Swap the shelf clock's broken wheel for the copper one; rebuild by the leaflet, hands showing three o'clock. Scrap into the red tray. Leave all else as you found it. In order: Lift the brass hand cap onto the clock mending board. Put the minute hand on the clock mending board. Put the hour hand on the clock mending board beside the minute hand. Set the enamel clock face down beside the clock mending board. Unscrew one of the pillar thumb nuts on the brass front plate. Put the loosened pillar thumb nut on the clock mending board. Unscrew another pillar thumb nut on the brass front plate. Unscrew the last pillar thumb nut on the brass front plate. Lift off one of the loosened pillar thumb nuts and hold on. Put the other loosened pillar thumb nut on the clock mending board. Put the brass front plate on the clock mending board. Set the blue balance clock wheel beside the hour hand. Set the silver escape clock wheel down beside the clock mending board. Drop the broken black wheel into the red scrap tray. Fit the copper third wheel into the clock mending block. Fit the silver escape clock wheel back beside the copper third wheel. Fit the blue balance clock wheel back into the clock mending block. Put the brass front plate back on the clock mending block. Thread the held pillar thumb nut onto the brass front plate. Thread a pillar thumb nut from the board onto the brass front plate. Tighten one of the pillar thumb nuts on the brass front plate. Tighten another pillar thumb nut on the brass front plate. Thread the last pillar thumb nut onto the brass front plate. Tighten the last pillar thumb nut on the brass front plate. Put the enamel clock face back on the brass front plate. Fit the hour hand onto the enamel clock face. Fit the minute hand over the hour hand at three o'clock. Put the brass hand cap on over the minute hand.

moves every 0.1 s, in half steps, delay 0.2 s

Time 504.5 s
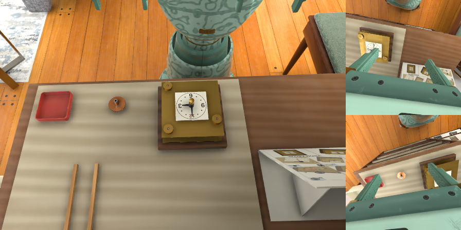C564 R463611377500600500600500497110e398586392 L546597356500600500600500497110e616559367

hold
B501495501
B504483504
R496500500 L496498500 B509468508
B512458511
B512453512
B511456512
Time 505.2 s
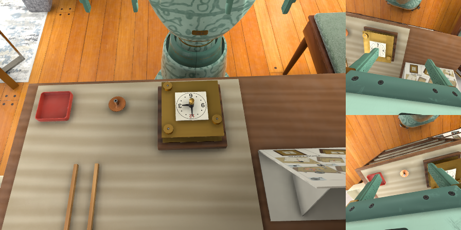C564 R454611373500600499600500498110e392586389 L538596354499600500600501498110e609559366

B509465510
B506479505
hold
hold
hold
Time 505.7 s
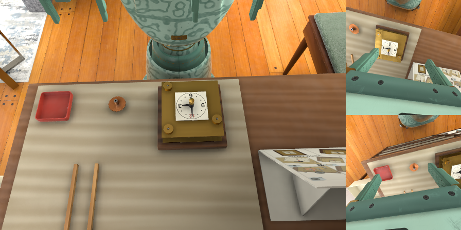C564 R438611366501600500600499502110e374586379 L522597350500600500600500501110e592559365

L497500501
hold
hold
hold
hold
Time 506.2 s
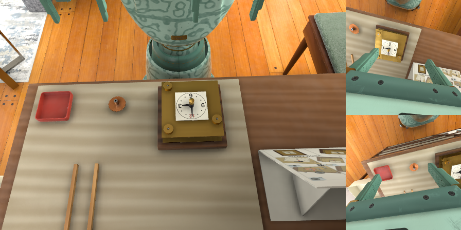C564 R439611367500600500600500502110e374586379 L523597350500600500600500501110e592559364

hold
R525508487500500500460 L521518496500500500460
R553518472500500500460 L545540491500500500460
R573526461500500500460 L563554485500500500460
R581528458500500500461 L570560484500500500466
R581528456 L572562485
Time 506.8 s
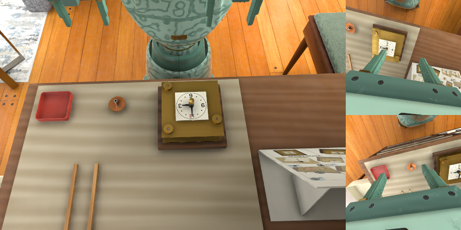C564 R446614362500600500600500502059e382586368 L529603348500600500600500502056e600564366

R584530455 L573564485
R582530454 L572564485
R581530456 L571562486
R581530456e572520457 L571562486
R584530455499498497500 L570562484
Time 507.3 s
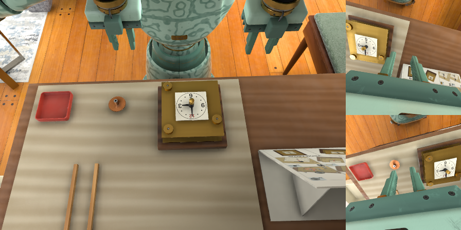C564 R467621351499600500600501501031e398588354 L547619344499600500600501502036e614575372

R584530455 L563554485
R582530454 L550542489
R580528455 L528524496
R579528457 L507506499
R571526460e570516488
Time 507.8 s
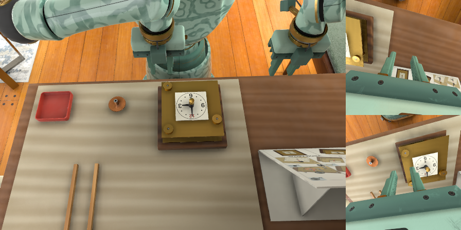C564 R489630338500600500600500502031e420592344 L565635340499600500600501502036e625585381

R560522467e560516493
R534512482e534508497 L499498502
Re509504499
hold
hold
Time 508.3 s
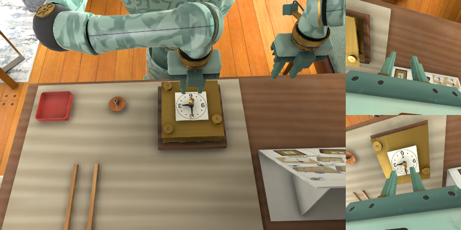C564 R507636328500600500600500502031e437594342 L566636339500600500600500502036e625586382

R501518498
R502536496
R500540496
R499538497
R500534500
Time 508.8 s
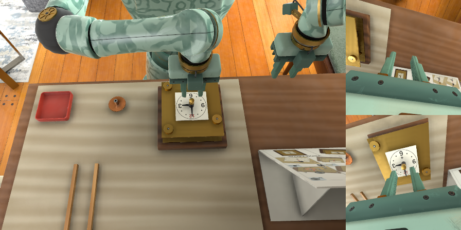C564 R506641327500600500600500502031e436598341 L566636339500600500600500502036e625586382

R500530500
R500518500
hold
hold
hold
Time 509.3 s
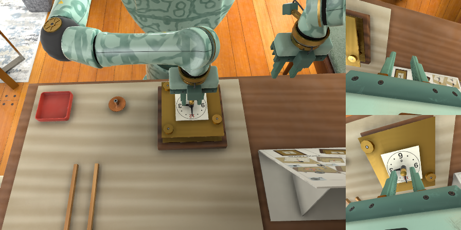C564 R506649327500600500600500502031e436602341 L566636339500600500600500502036e625586382

hold
hold
R499498502
hold
R499498502
hold
hold
R499498502500500500469
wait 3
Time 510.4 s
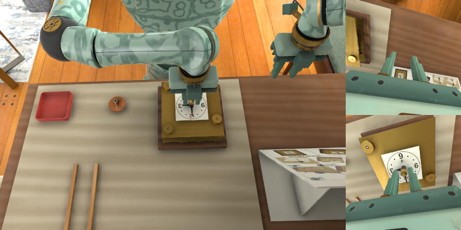C564 R507648327500600500600500502013e436602341 L566636339500600500600500502036e625586382

R499496502
R499488502
R497478501
R497474501
R485476511499500502500
R460476529e460494503
R434478544e434502507
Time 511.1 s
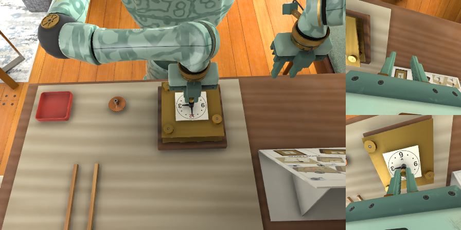C564 R506645327500600500600500502013e436600341 L566636339500600500600500502036e625586382

R417488554
R410496560
R409500561
R412508559
R416522556
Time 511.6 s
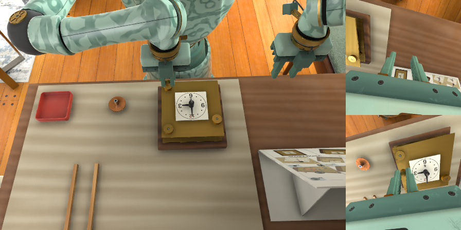C564 R488641339500600498600500502013e417600344 L566636339500600500600501502036e625586382

R431544545e433538535
R457568530
R478584517
R490586509
R496580505
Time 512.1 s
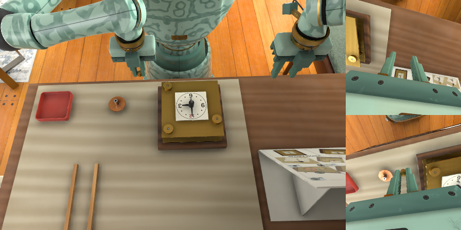C564 R469651352500600500600500502013e398607353 L566636339500600500600500502036e625586382

R498572504
R499552502
R499522502
hold
hold
